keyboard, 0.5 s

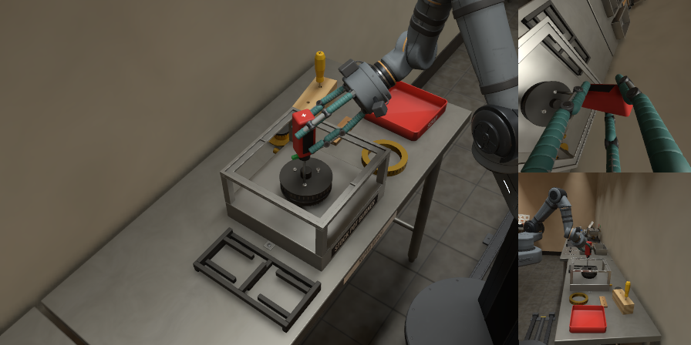R 47 792 871, -82 49 -31, -22 -75 -62, 60. Base. Camera 1087, -5 72 69, 100 7 0

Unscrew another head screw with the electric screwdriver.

> f9 x20
